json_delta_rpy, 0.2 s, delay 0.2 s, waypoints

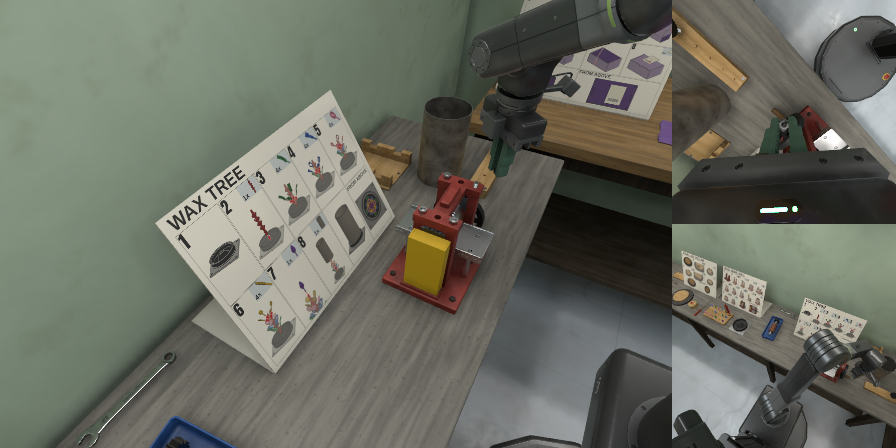R 427 -316 161, 0 0 -100, -76 65 0, 12. Camera 327 355 626, 42 -59 -69, -84 -54 -5

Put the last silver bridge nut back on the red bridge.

{"arm": {"position": {"x": 14.0, "y": 67.7, "z": 39.0}, "rotation": {"roll": 0.0, "pitch": 0.1, "yaw": 47.6}, "grip": 0.06}}
